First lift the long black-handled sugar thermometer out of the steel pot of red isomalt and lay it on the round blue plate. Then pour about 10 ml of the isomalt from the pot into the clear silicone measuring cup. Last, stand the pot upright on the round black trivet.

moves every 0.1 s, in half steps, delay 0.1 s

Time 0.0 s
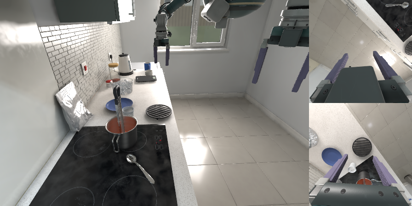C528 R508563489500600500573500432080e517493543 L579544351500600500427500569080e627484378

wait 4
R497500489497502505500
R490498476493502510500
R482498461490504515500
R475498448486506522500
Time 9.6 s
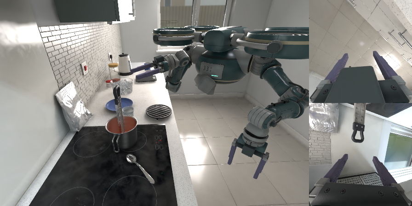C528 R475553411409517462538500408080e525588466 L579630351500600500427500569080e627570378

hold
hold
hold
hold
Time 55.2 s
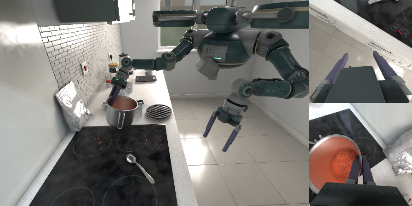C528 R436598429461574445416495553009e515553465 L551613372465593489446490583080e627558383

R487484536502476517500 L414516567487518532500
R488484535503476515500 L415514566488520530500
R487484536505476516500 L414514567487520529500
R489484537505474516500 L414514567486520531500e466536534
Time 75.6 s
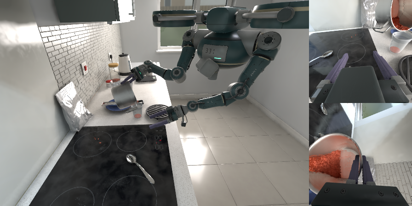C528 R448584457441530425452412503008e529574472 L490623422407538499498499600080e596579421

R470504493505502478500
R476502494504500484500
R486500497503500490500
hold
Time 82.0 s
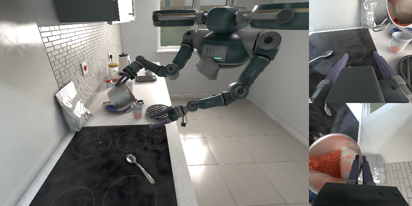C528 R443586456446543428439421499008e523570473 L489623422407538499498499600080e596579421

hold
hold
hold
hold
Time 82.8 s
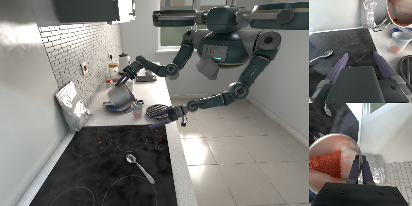C528 R443586456446543428439421499008e523570473 L489623422407538499498499600080e596579421

hold
hold
hold
hold
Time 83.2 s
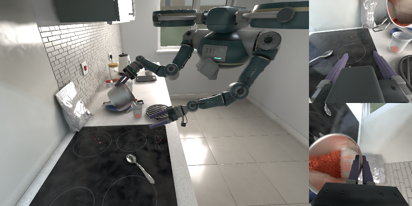C528 R443586456446543428439421499008e523570473 L489623422407538499498499600080e596579421

hold
hold
hold
hold
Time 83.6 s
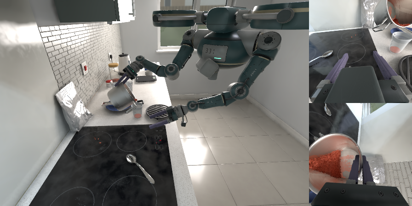C528 R443586456446543428439421499008e523570473 L489623422407538499498499600080e596579421

hold
hold
hold
hold
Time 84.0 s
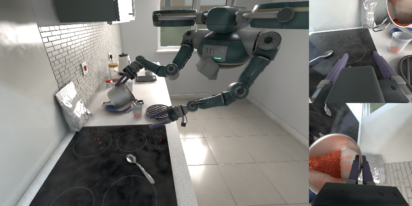C528 R443586456446543428439421499008e523570473 L489623422407538499498499600080e596579421

hold
hold
hold
hold
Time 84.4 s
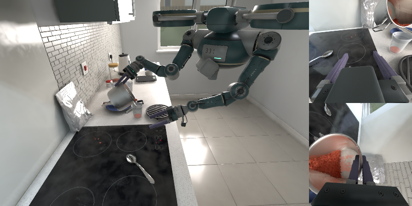C528 R443586456446543428439421499008e523570473 L489623422407538499498499600080e596579421

hold
hold
hold
hold
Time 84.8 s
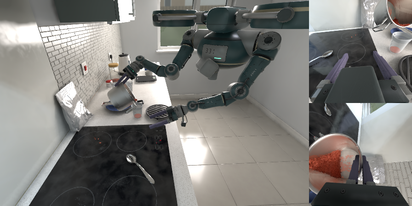C528 R443586456446543428439421499008e523570473 L489623422407538499498499600080e596579421

hold
hold
hold
hold
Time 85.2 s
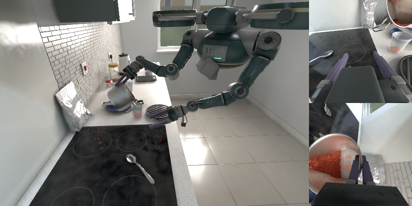C528 R443586456446543428439421499008e523570473 L489623422407538499498499600080e596579421

hold
hold
hold
hold
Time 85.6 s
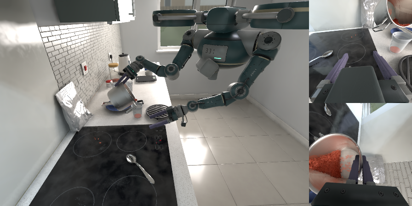C528 R443586456446543428439421499008e523570473 L489623422407538499498499600080e596579421

hold
hold
hold
hold
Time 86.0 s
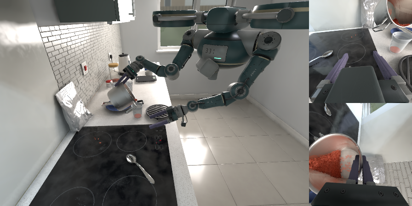C528 R443586456446543428439421499008e523570473 L489623422407538499498499600080e596579421

hold
hold
hold
hold
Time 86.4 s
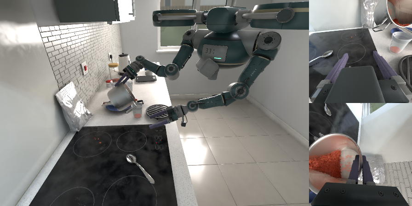C528 R443586456446543428439421499008e523570473 L489623422407538499498499600080e596579421

hold
hold
hold
hold
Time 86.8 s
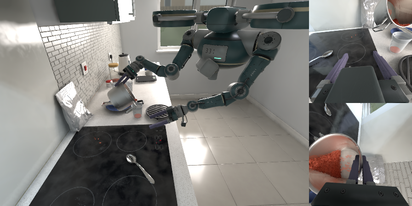C528 R443586456446543428439421499008e523570473 L489623422407538499498499600080e596579421

hold
hold
hold
hold
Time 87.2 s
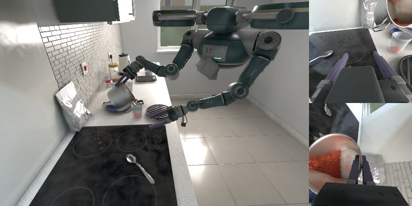C528 R443586456446543428439421499008e523570473 L489623422407538499498499600080e596579421

hold
hold
R504494502497500505500e504498493
R512492504497500510500
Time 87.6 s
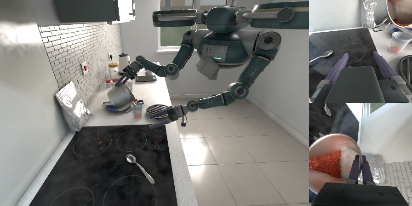C528 R443586456446543428439421499008e523570473 L489623422407538499498499600080e596579421

R516492504495500513500
R518492505494500515500
R518490505493500517500
R520492506495500518500
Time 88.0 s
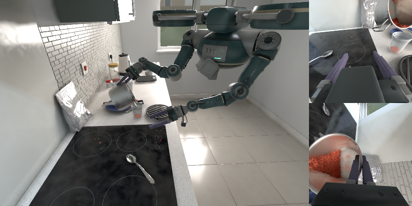C528 R446585457442535426446416502008e527572471 L489623422407538499498499600080e596579421

R520492506496500516500
R518492505496500516500
R518490505495498518500
R518490505495498518500
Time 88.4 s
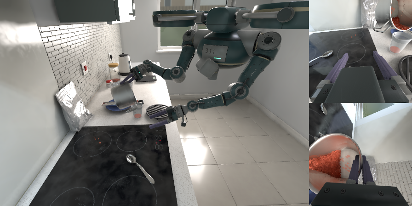C528 R450583458438525425458409505008e533575471 L489623422407538499498499600080e596579421

R520490506494500515500
R518490505494500515500
R515492506494500515500
R512490504497500514500
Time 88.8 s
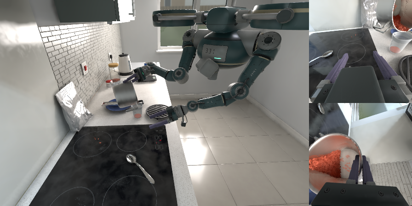C528 R454582459436516425467406508008e536576471 L489623422407538499498499600080e596579421

hold
hold
R500496500
hold
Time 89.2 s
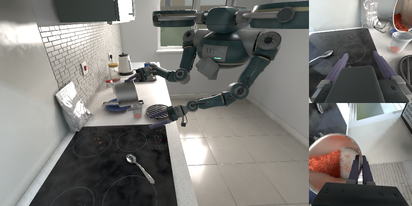C528 R456582460436512425472404509008e538577471 L489623422407538499498499600080e596579421

hold
hold
hold
hold
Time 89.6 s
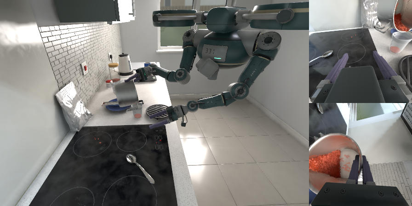C528 R456582460436512424472404509008e538577471 L489623422407538499498499600080e596579421

hold
hold
hold
hold
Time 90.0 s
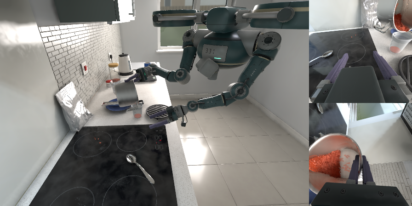C528 R456582460436512424472404509008e538577471 L489623422407538499498499600080e596579421

hold
hold
hold
hold
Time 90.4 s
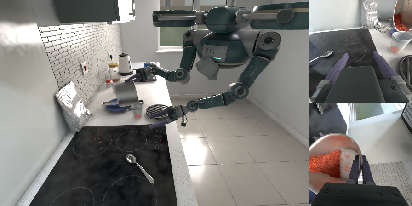C528 R456582460436512424472404509008e538577471 L489623422407538499498499600080e596579421

hold
hold
hold
hold
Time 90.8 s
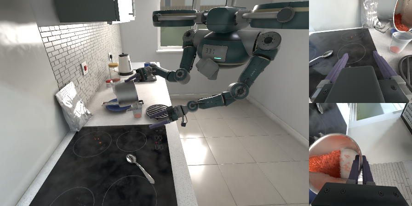C528 R456582460436512424472404509008e538577471 L489623422407538499498499600080e596579421

hold
hold
hold
hold
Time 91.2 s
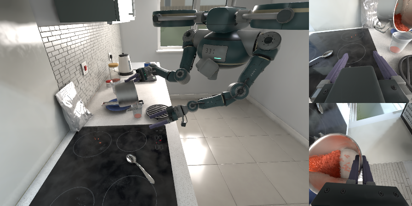C528 R456582460436512424472404509008e538577471 L489623422407538499498499600080e596579421

hold
hold
hold
hold
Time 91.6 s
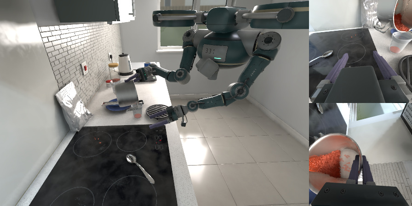C528 R456582460436512424472404509008e538577471 L489623422407538499498499600080e596579421

hold
hold
hold
hold
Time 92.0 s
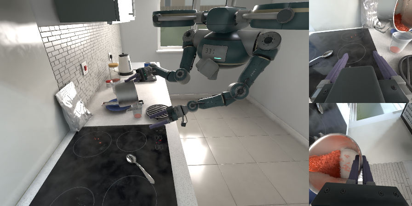C528 R456582460436512424472404509008e538577471 L489623422407538499498499600080e596579421

hold
hold
hold
hold
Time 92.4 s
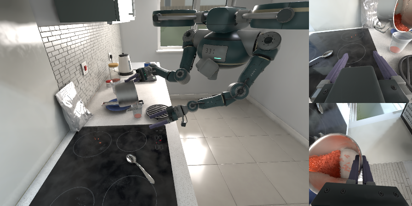C528 R456582460436512424472404509008e538577471 L489623422407538499498499600080e596579421

hold
hold
hold
hold
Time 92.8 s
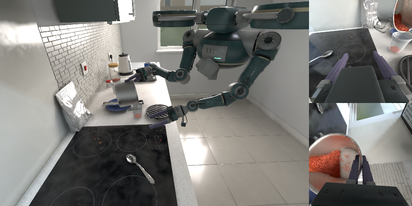C528 R456582460436512424472404509008e538577471 L489623422407538499498499600080e596579421

R484502496502500492500
R471508491504500480500
R463508489505500473500
R463506489508500472500
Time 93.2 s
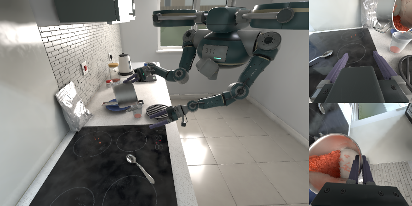C528 R453583459437519425464407507008e535576471 L489623422407538499498499600080e596579421

R464504492508500472500
R465504493507502474500
R470504493505502478500
R476502494504500484500
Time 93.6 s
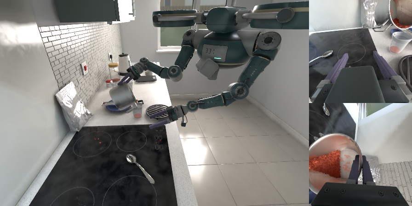C528 R445585457444538427444417500008e525571472 L489623422407538499498499600080e596579421

R486500497503500490500
hold
hold
hold
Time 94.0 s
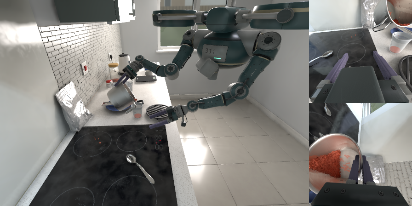C528 R442586456446543428438421499008e522570473 L489623422407538499498499600080e596579421

hold
hold
hold
hold
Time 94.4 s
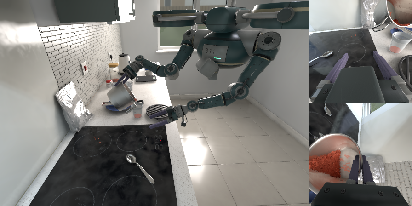C528 R442586456446543428438421499008e523570473 L489623422407538499498499600080e596579421

hold
hold
hold
hold
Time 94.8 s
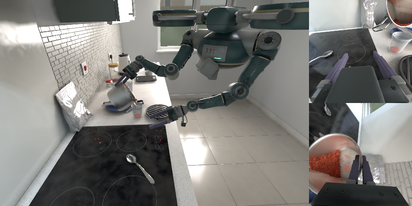C528 R442586456446543428438421499008e523570473 L489623422407538499498499600080e596579421

hold
hold
hold
hold
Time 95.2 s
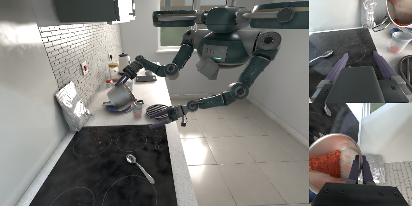C528 R442586456446543428438421499008e523570473 L489623422407538499498499600080e596579421

hold
hold
hold
hold
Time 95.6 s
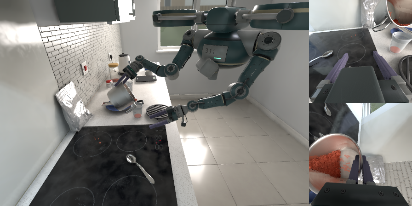C528 R442586456446543428438421499008e523570473 L489623422407538499498499600080e596579421

hold
hold
hold
hold
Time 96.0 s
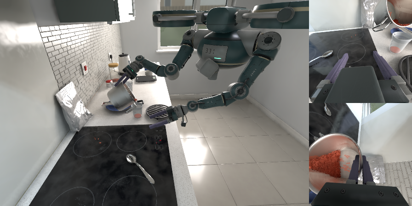C528 R442586456446543428438421499008e523570473 L489623422407538499498499600080e596579421

hold
hold
hold
hold
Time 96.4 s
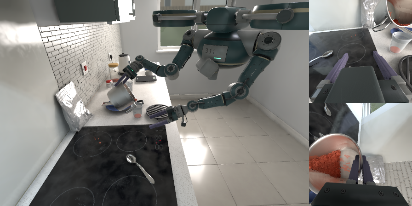C528 R442586456446543428438421499008e523570473 L489623422407538499498499600080e596579421

hold
hold
hold
hold
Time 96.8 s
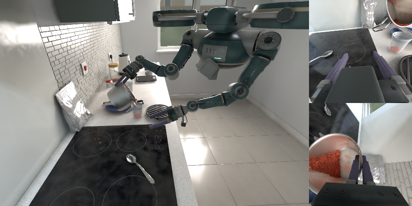C528 R442586456446543428438421499008e523570473 L489623422407538499498499600080e596579421

hold
hold
hold
hold
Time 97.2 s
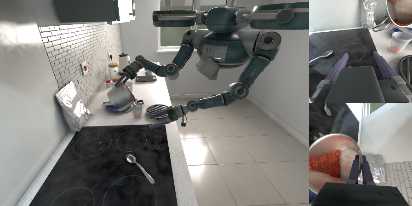C528 R442586456446543428438421499008e523570473 L489623422407538499498499600080e596579421

hold
hold
hold
hold
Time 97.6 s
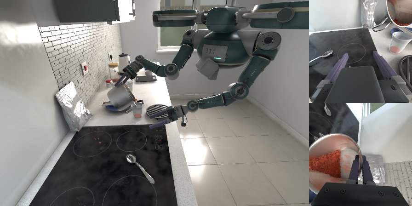C528 R442586456446543428438421499008e523570473 L489623422407538499498499600080e596579421

hold
hold
hold
hold
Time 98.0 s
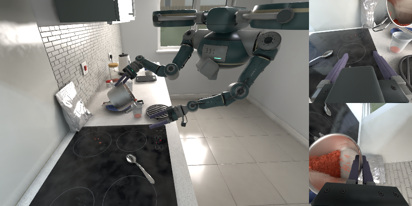C528 R442586456446543428438421499008e523570473 L489623422407538499498499600080e596579421

hold
hold
hold
hold
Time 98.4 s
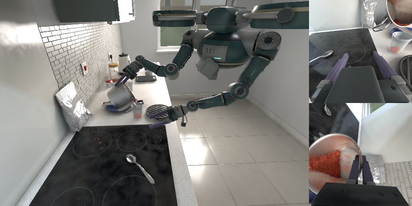C528 R442586456446543428438421499008e523570473 L489623422407538499498499600080e596579421

hold
hold
hold
hold
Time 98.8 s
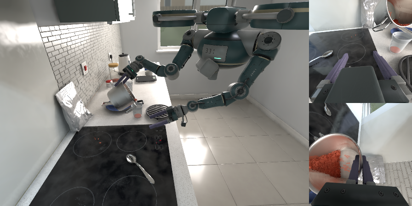C528 R442586456446543428438421499008e523570473 L489623422407538499498499600080e596579421

hold
hold
hold
hold
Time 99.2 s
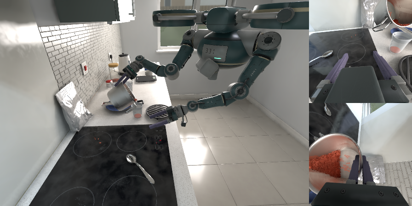C528 R442586456446543428438421499008e523570473 L489623422407538499498499600080e596579421

hold
hold
hold
hold
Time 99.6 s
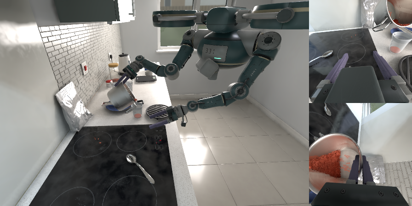C528 R442586456446543428438421499008e523570473 L489623422407538499498499600080e596579421

hold
hold
hold
hold
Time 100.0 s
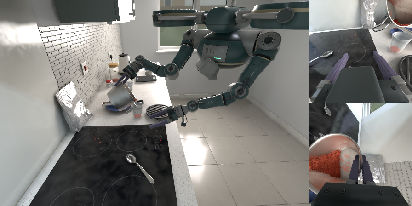C528 R442586456446543428438421499008e523570473 L489623422407538499498499600080e596579421

hold
hold
hold
hold
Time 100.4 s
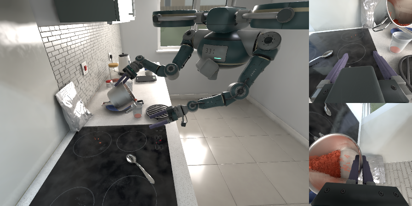C528 R442586456446543428438421499008e523570473 L489623422407538499498499600080e596579421

hold
hold
hold
hold
